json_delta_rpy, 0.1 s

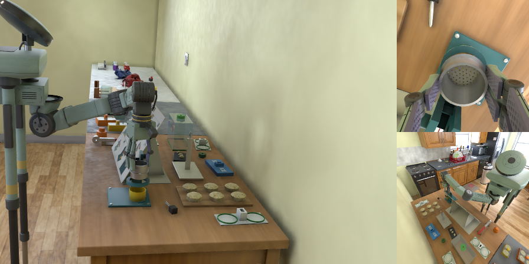R 568 -494 142, 0 0 -100, -91 -42 0, 57. Base. Camera 388 -1893 669, 25 93 -27, 97 -23 9

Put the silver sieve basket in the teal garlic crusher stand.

{"arm": {"position": {"x": -0.6, "y": 0.2, "z": -1.8}, "rotation": {"roll": 0.1, "pitch": 0.3, "yaw": -0.3}, "grip": 0.42}}
